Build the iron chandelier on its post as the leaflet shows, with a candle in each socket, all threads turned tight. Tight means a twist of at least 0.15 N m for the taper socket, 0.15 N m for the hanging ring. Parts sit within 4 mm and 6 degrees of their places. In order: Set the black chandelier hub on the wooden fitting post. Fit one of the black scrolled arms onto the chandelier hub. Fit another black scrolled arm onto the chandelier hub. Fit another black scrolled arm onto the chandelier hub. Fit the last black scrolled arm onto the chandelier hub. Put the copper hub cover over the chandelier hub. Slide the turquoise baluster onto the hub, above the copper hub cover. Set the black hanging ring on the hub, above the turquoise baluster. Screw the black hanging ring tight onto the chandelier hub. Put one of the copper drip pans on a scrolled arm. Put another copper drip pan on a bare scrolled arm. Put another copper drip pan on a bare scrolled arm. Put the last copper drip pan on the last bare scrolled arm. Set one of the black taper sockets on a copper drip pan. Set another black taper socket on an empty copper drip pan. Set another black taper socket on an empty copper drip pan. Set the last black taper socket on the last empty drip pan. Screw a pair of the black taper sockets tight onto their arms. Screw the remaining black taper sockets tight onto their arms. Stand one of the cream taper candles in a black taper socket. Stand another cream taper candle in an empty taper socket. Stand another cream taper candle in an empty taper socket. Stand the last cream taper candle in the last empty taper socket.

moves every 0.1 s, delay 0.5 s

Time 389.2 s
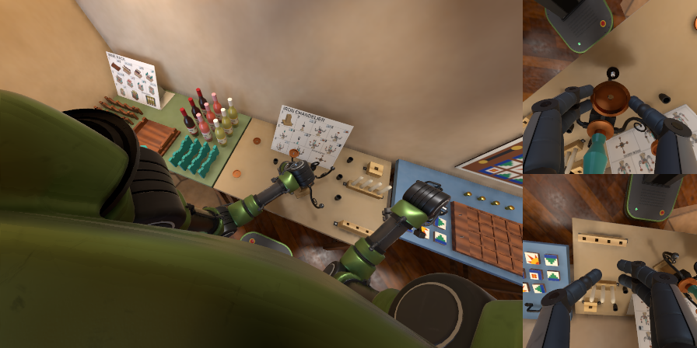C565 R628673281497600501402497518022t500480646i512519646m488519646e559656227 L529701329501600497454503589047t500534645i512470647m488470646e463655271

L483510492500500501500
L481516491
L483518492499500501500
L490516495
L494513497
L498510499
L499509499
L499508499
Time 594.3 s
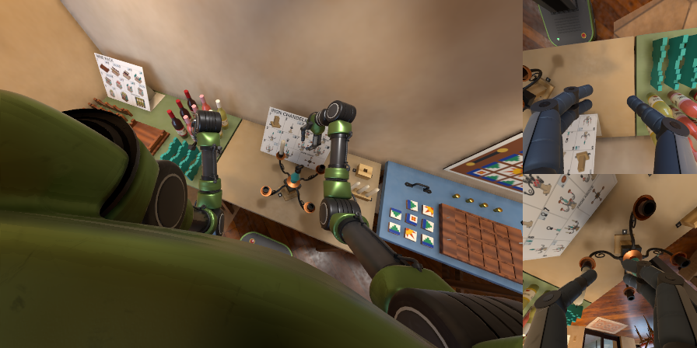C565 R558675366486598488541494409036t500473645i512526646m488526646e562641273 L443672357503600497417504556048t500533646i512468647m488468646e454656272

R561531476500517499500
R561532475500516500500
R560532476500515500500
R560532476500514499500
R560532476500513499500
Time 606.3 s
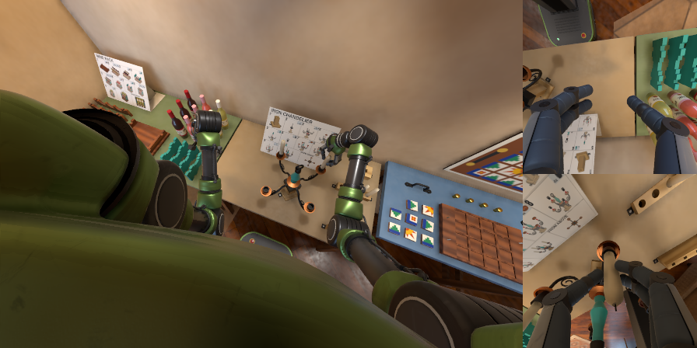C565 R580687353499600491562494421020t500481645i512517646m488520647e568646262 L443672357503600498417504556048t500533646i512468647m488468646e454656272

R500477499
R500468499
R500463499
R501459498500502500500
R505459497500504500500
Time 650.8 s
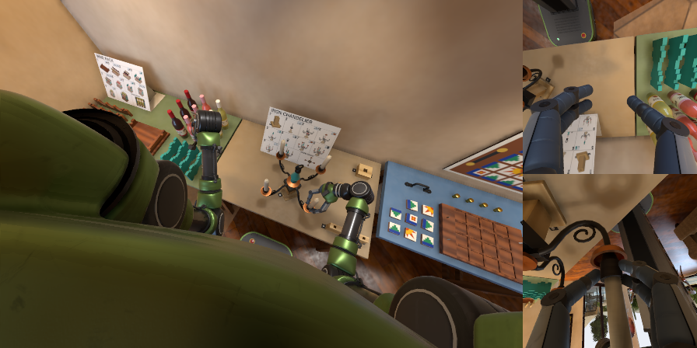C565 R559706301446579471540494409023t500480645i512520646m488520647e557656225 L443672357503600498417504556048t500533646i512468647m488468646e454656272

Rt500499500i500501500m500501500
Rt500498500i500502500m500502500
Rt500497500i500503500m500503500
Rt500496500i500504500m500504500
Rt500489500i500511500m500510500
Ri500509500
R500500499
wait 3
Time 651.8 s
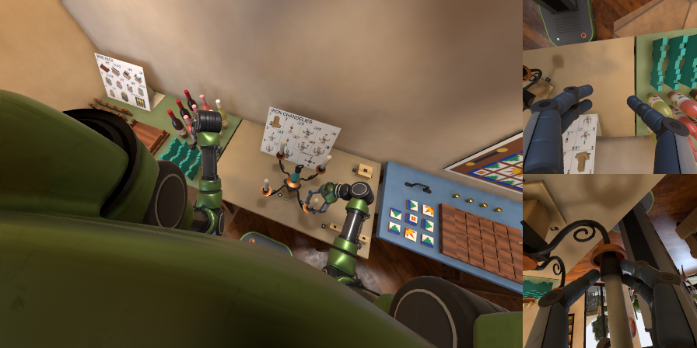C565 R559706301445579471540494408031t500476645i512524647m488524647e557656224 L443672357503600498417504556048t500533646i512468647m488468646e454656272

R506491502
R512483505
R515477508
R515478507
R510485504
hold
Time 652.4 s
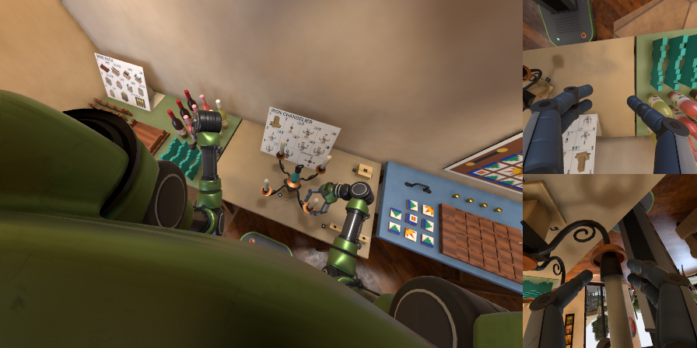C565 R559706301445579471540494408048t500467645i512532647m488532647e557656224 L443672357503600497417504556048t500533646i512468647m488468646e454656272

hold
R500498499
hold
hold
hold
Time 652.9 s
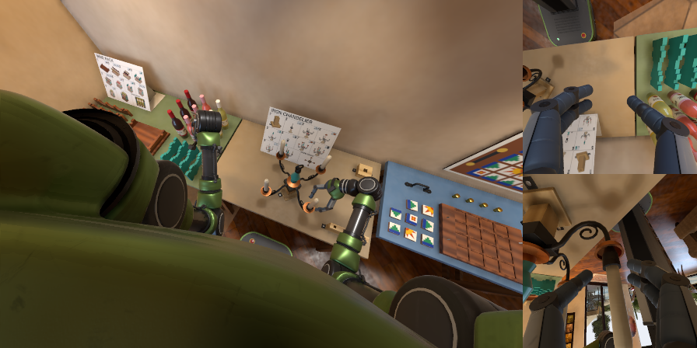C565 R564699304445579471540494408048t500467645i512532647m488532647e559656228 L443672357503600497417504556048t500533646i512468647m488468646e454656272

hold
hold
R509490499501503496500
R519480498501506492500
R532472489501510484500
R542469479500514477500
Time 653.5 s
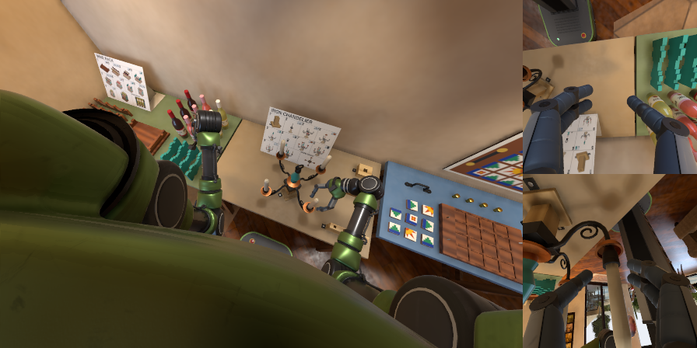C565 R564698304445579471540494408048t500467645i512532647m488532647e559656229 L443672357503600497417504556048t500533646i512468647m488468646e454656272

R549469469498518471500
R552471463496520468500
R553474459493522466500
R553476457490522465500
R553477457487523465500
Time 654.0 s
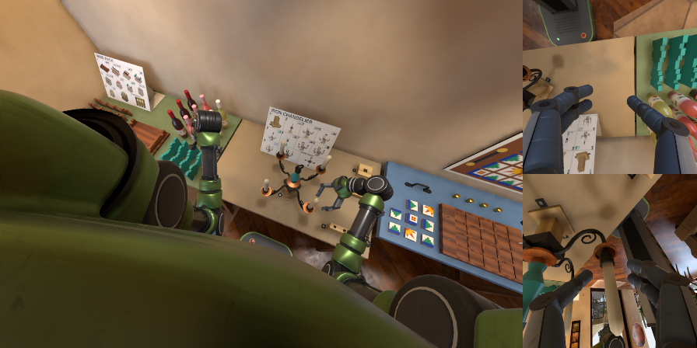C565 R573691302455586477530490405048t500467645i512532647m488532647e558656226 L443672357503600497417504556048t500533646i512468647m488468646e454656272

R553477458485522465500
R553477458482522467500
R554476459481521469500
R555475460480520472500
R555475461480519475500
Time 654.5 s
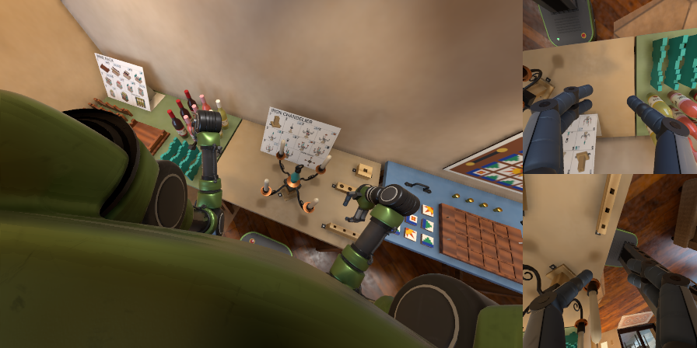C565 R596681287491597476492475403048t500467645i512532647m488532647e552656218 L443672357503600498417504556048t500533646i512468647m488468646e454656272

R554475462480517479500
R553476464482514483500
R547478469485511488500
R538482475489508491500
R524488483
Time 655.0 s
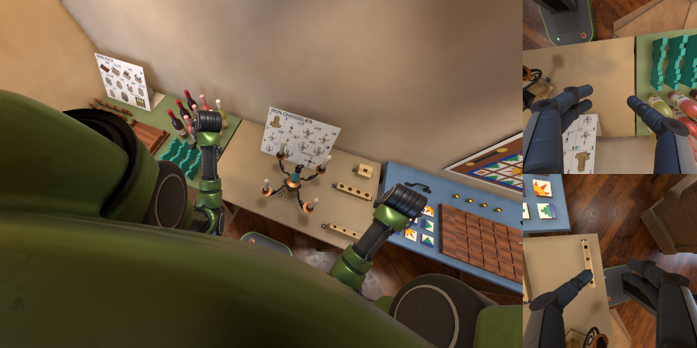C565 R618671270519585451452465420048t500467645i512532647m488532647e554656220 L443672357503600498417504556048t500533646i512468647m488468646e454656272

R512493490
hold
hold
hold
hold
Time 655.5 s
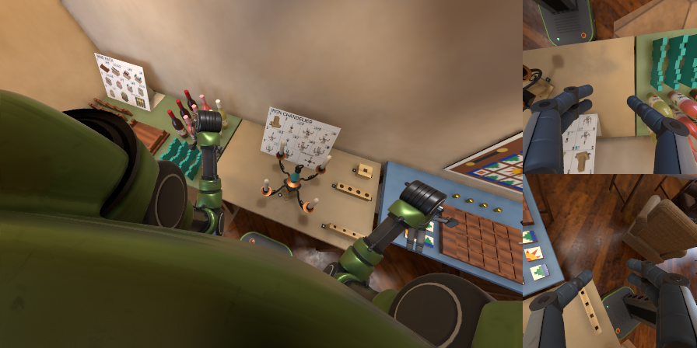C565 R636663257523571433434460436048t500467645i512532647m488532647e559656227 L443672357503600498417504556048t500533646i512468647m488468646e454656272

hold
R500500499
R500500499
hold
hold
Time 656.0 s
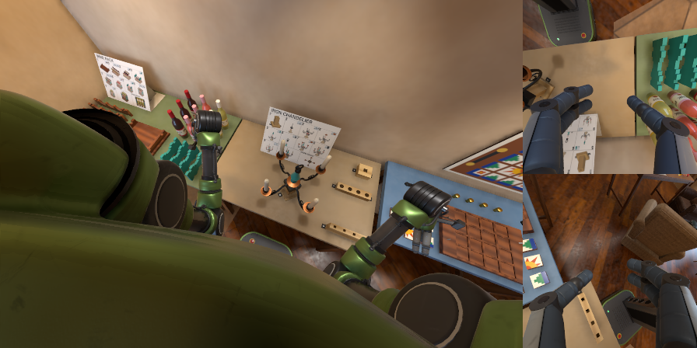C565 R637662257524570432434461436048t500467645i512532647m488532647e560656227 L443672357503600498417504556048t500533646i512468647m488468646e454656272

hold
hold
hold
hold
hold
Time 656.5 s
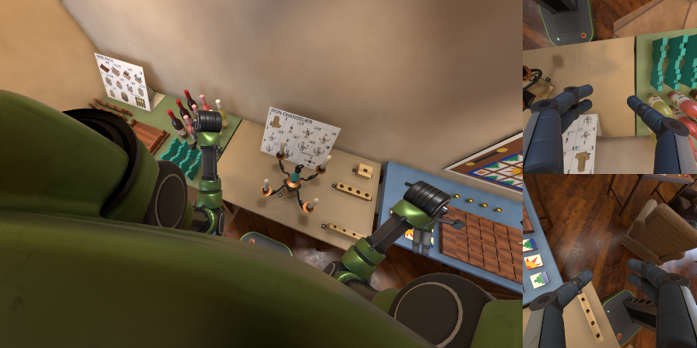C565 R637662257524570432434460436048t500467645i512532647m488532647e560656227 L443672357503600498417504556048t500533646i512468647m488468646e454656272

done
